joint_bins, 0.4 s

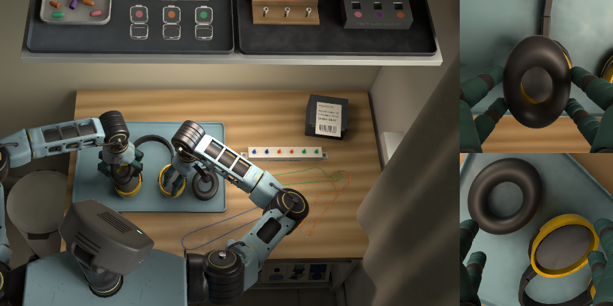R joints 57 44 -61 108 -111 101 111, 451 -174 829, 1 1 -100, -58 81 0, 110, tips 19 -63 131, 19 63 131, -19 63 131, -19 -63 131. L joints 98 15 -106 87 -82 76 -21, 472 10 847, 1 0 -100, -2 -100 0, 59, tips 19 38 131, 19 -37 131, -19 -37 131, -19 37 131. Torso joints 616. Base. Camera -291 -157 2345, 47 -8 -88, -6 -100 6

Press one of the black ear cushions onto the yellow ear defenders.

128 151 125 132 137 118 21 250 128 128 128 128 128 128 128 128 128 128 128 128 131 127 125 133 129 124 132 100 128 128 128 128 128 128 128 128 128 128 128 128 129 128 128 128
